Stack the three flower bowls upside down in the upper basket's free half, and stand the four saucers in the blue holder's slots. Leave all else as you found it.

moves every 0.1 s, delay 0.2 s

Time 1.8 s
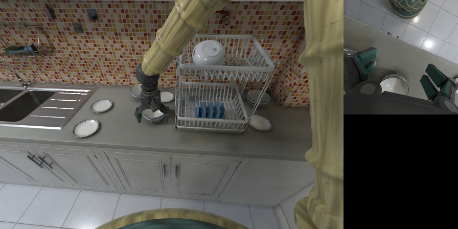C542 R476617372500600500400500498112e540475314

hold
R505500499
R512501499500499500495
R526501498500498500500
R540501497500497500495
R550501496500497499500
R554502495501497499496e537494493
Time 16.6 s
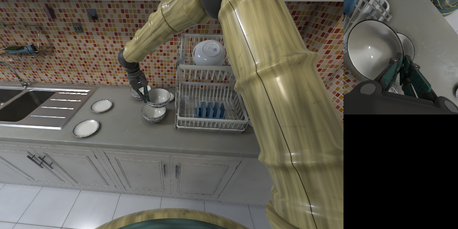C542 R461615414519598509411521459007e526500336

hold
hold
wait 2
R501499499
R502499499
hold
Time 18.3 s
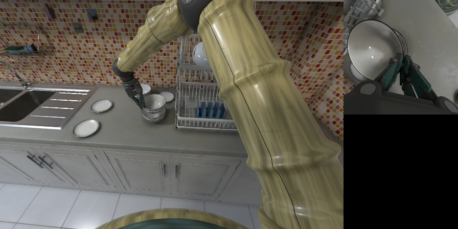C542 R454628411522597508412523458007e516506338

R500513500
R500510499500500500526
R500505499
hold
hold
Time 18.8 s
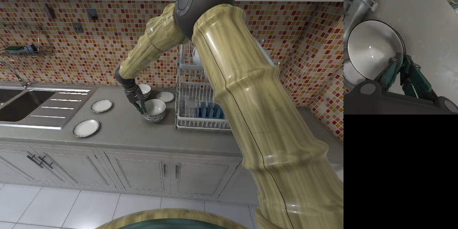C542 R454635411521597508412522458034e514510340

hold
hold
hold
R498491499
R496481498e503492496
R494471498e504489494
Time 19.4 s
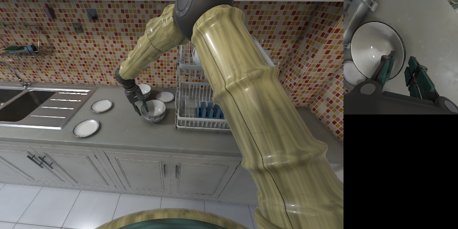C542 R454634411521597508412523458033e514509339

R493469498e503488493
R495475498
R496484499
R498493499
hold
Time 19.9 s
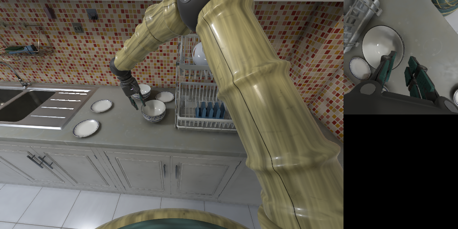C542 R451621410521597508412523458033e516504336

R500500500
hold
hold
B500500504
B500500511
B500500519
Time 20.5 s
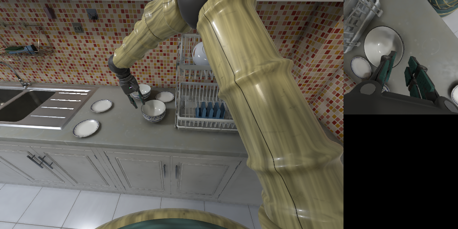C542 R451620410521597508412523458033e515504336

B500500527
R499500499 B500500534
B500500541
R498500500 B500500548
B500500555
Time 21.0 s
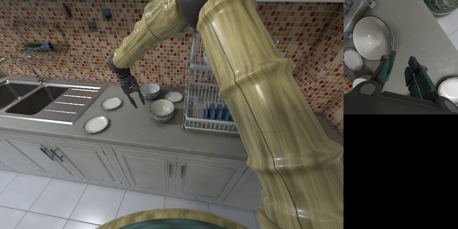C542 R451620410521597508412522458033e514504336

B500500561
B500500566
B500500571
R499499499 B500500575
B500500578
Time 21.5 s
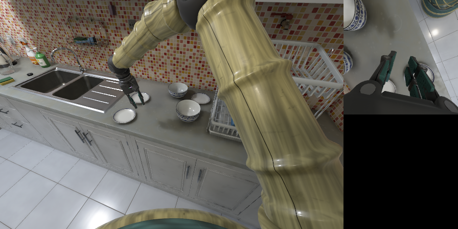C542 R450620410521597508412522458033e515504336

B500500580
R500500499 B500500583
B500500584
B500500584
B500500584
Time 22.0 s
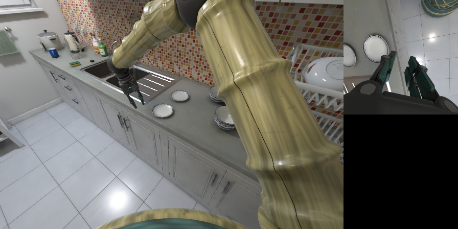C542 R450620410521597508412523458033e515504335

B500500584
B500500581
B500500579
B500500576
B500500572
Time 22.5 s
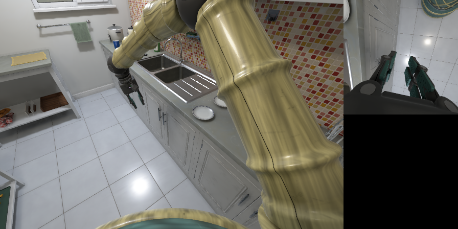C542 R450620410521597508412523458033e512504336

B500500567
B500500562
R501500500 B500500557
B500500551
B500500543
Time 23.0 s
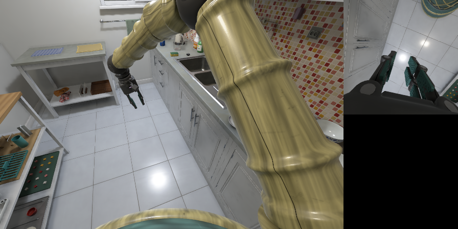C542 R450620410521597508412523458033e513504336

R501499500 B500500536
B500500530
B500500522
R501500500 B500500514
R502500500
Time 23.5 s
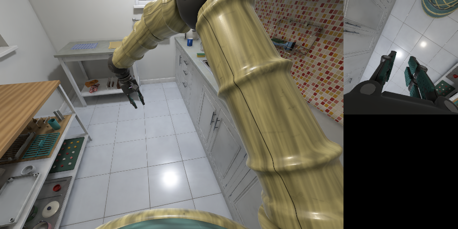C542 R450620410521597508412523458033e515504335

B503500501
B508500500
B514500500
B521500499
B528500499
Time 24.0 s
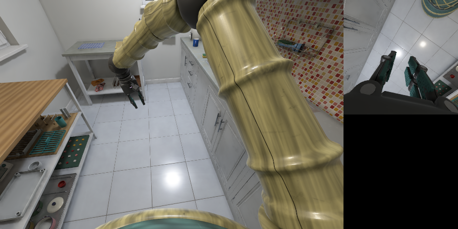C542 R451620410521597508412523458033e515504337

R501500501 B533500500
B539500500
B544500500
B549500500
B553500500
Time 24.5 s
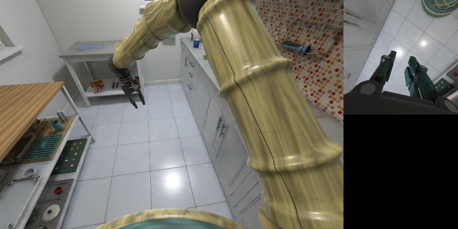C542 R451620410521597508412523458033e516504339

B558500500
B561500500
B564500499
B566500499
B568500500
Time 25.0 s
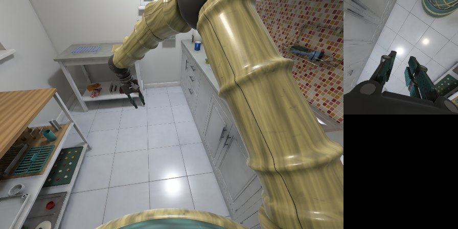C542 R451620410521597508412523458033e516504336

B568500500
B569500500
B569500500
B568500500
B567500500
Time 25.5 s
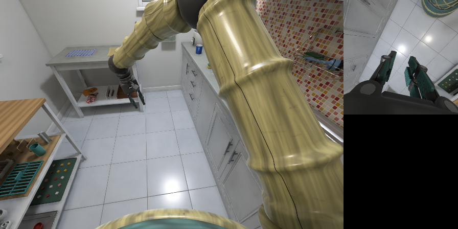C542 R451620410521597508412523458033e516504339

B564500500
B562500500
B558500500
B554500500
B550500500
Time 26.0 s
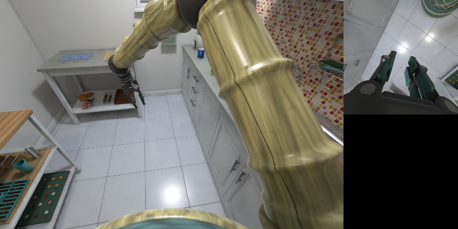C542 R451620410521597508412522458033e516504338

B545500500
B540500500
B535500500
B529500500
B523500500
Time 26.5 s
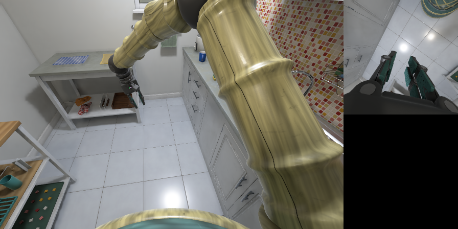C542 R451620410521597508412522458033e516504337

B516500500
B510500500
hold
B501500497
B500500492
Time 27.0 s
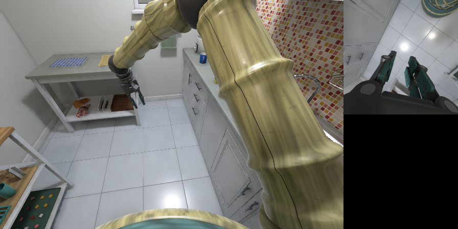C542 R451620410521597508412522458033e516504335

B500500485
B500500480
R501500500 B500500475
B499500470
B499500464
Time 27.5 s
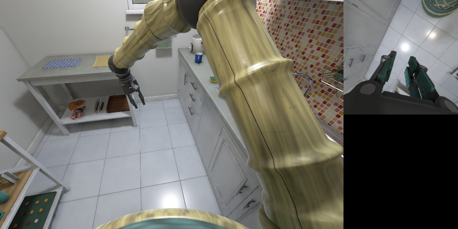C542 R451620410521597508412523458033e517504335

R501499500 B500500459
B500500454
B500500449
B500500445
R501499499 B500500441
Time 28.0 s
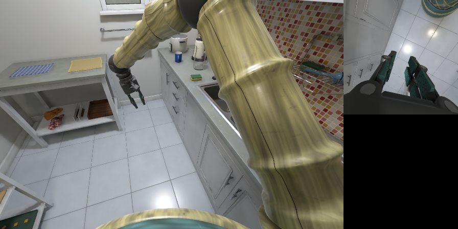C542 R451620410521597508412523458033e518504335

R501500500 B500500437
B500500433
B500500429
B500500426
B500500424
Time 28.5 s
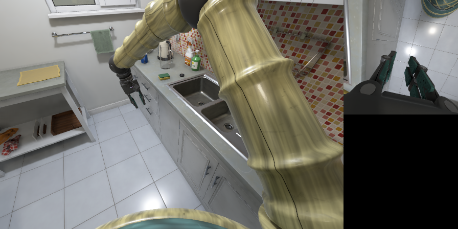C542 R451620410521597508412523458033e519504335

B500500422
R501500500 B500500419
B500500417
B500500415
R500499499 B500500414
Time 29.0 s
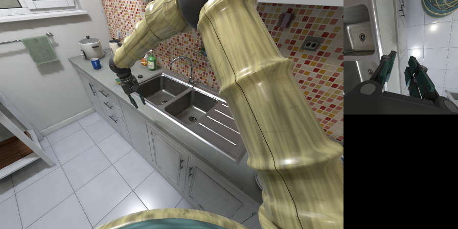C542 R452620410521597508412523458033e520504335

B500500413
B500500413
B500500414
B500500413
B500500414
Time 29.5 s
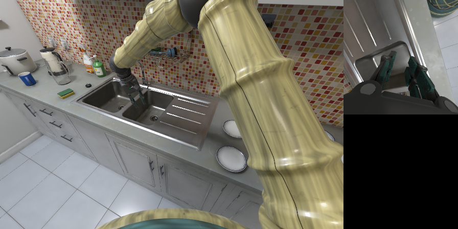C542 R452620410521597508412522458033e516503336

B500500415
B500500416
B500500419
B500500421
B500500423
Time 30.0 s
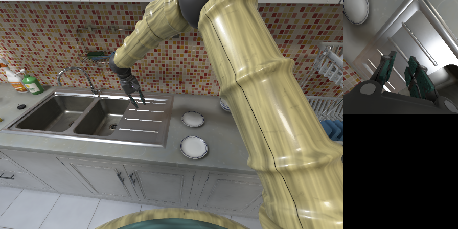C542 R452620410521597508412522458033e520503335

B500500425
B500500428
B500500432
B500500435
R499500499 B500500440
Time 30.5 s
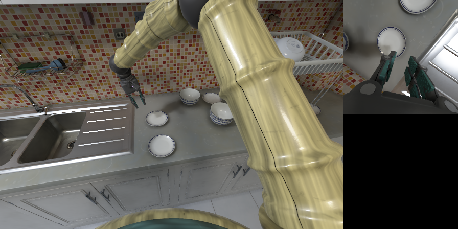C542 R452620410521597508412522458033e516503336

B500500444
B500500448
R499499500 B500500454
B500500458
B500500463
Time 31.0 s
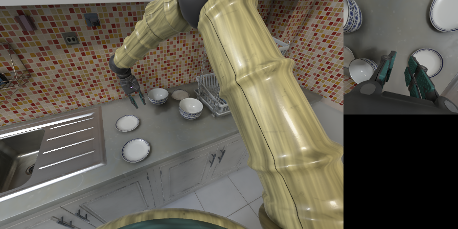C542 R451620410521597508412522458033e518503335

R499500500 B500500468
B500500474
B500500479
R499500499 B500500485
R498500499 B500500490
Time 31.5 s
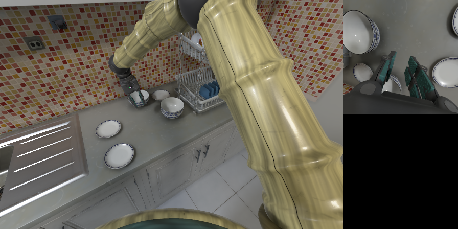C542 R451620410521597508412522458033e516504336

hold
hold
hold
R500500506500502502500
R501501515499503504500
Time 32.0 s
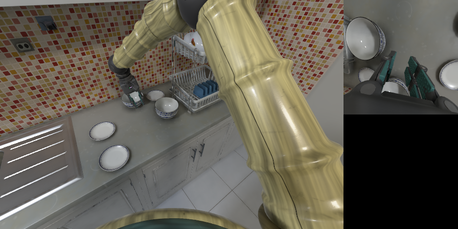C542 R451620410521597508412522458033e516504336

R502503529498506507500
R502504540498509511500
R501504547498511513500
R502504549497511513500e521539528
R501504549497511513500
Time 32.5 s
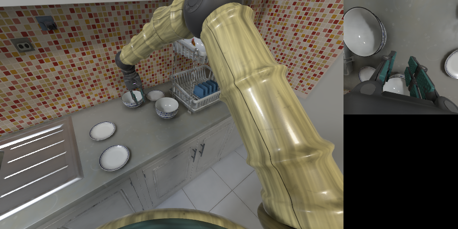C542 R451621426507600503405507469033e522514345

R503505549498511514500
R502504544499510512500
R502503536499508510500
R500502527499506508500
R500501519500505506500
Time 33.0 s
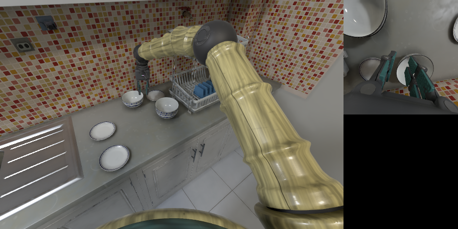C542 R452623449487599498402487486033e527536356

R500501511500503503500
R500500505
hold
hold
R500499500
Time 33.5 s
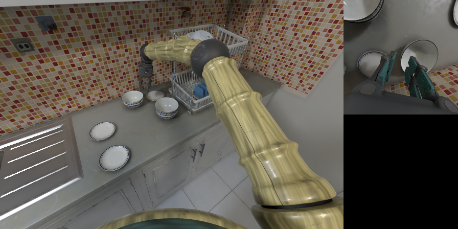C542 R452624456480598498402480492033e527542358

hold
R499500500
R498505500
R497511500
R495519499
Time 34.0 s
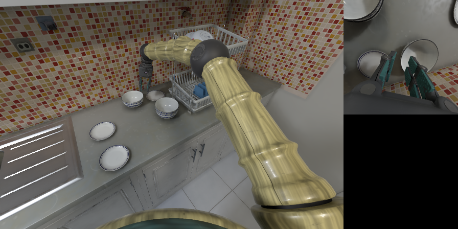C542 R452625456480598498402480492033e527543358

R493525499
R492527499
R493524500
R495518500
R497512499
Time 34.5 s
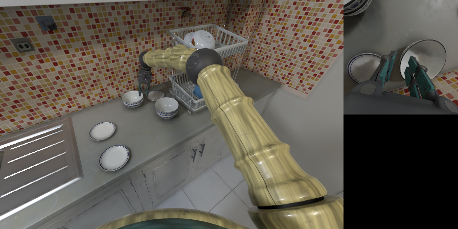C542 R448638456480598498402480492033e524550359

R499505499
R500502499
R500500500
R500500500500500501467
hold
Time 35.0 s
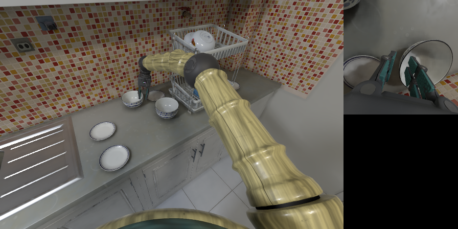C542 R448640456480598498402479492033e523552360

hold
hold
hold
hold
hold
hold
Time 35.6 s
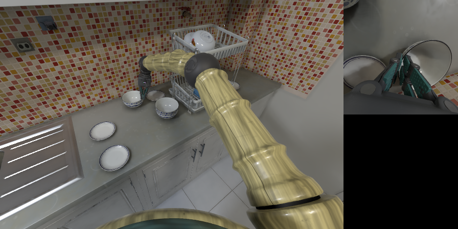C542 R448640456479598498403479492007e523552360

R500493500e503498500
R500485500e503494499
R500471500e502486497
R500461500e502481496
R500455500e502479496
R501456499500501500500e503479495
R506461496500503500500
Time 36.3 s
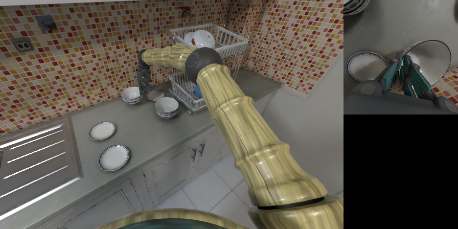C542 R448628456480598498402480492007e524545358

R512468491500505501500
R523479483500509501500
R531488475500513501500
R537494471500516501500
R540496469499517501500
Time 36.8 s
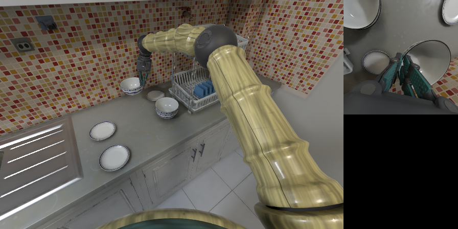C542 R457612449480598502402480505007e536525353

R542498469499517501500
R541498470499517501500e532462478
R540497470499517500500e528465477
R540497470499517500500
R538498470499517500500
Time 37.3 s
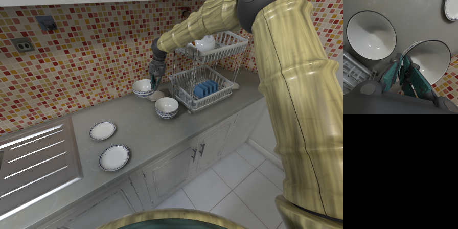C542 R479611434481598508409479536007e553501341

R537498471499516500500
R533498474500514500500
R527498479500512500500
R520498484500509500500
R513498489500507500500
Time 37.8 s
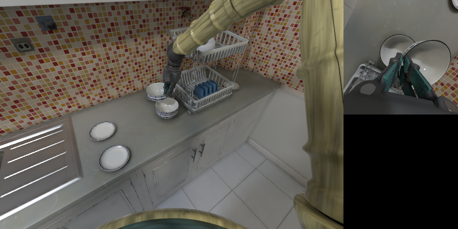C542 R497611419484598513423479561007e559486328

R508499494
R503499497500502501500
R501499499
hold
hold
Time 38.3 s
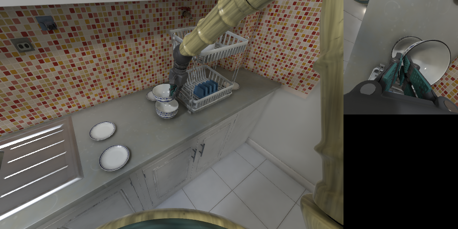C542 R502611416485598514428480566007e560483325

hold
R501505498502500502500
R503513497502500503500
R505522496502500504500e514510509
R505527497502500505500
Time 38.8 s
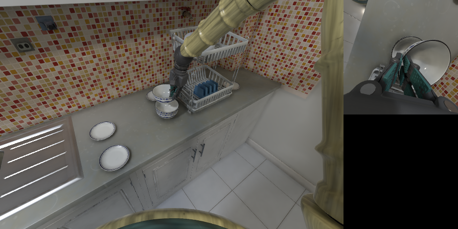C542 R502614416483597515428477566007e562484325

R504528497502500504500
R503525498
R500520499501500501500
R499517499
R500513499
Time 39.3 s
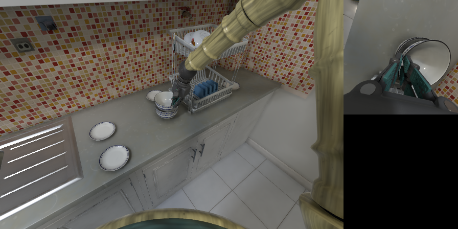C542 R504628415479596517429473565007e565490331

R500510500500500500540
R499505500500500500540
R500501500500500501540
R500500499500500501533
hold
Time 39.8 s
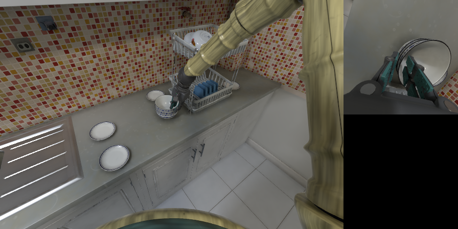C542 R504632415478596517430473566053e564493334

hold
hold
hold
hold
R501501499503500502500
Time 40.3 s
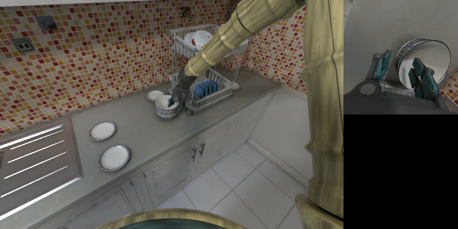C542 R504632415478596517430472566056e564493334

R502502498507500506503
R504503497510500509500
R505505497511500511500
R503506498511500512500
R501507499510500510500
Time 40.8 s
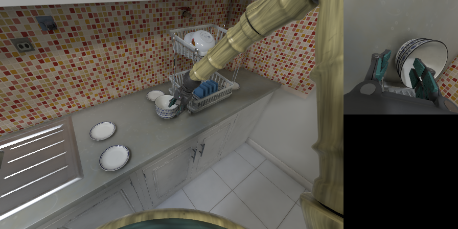C542 R505634414465589530435454560059e573493333

R499509500509500508500
R497511502507500506500
R495514505504500504500
R493515508502500503500
R491516508
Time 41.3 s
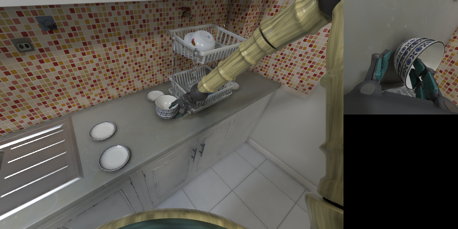C542 R504640415455579541441439553059e583500336

R491516508
R491514507
R493510505
R496506502
hold
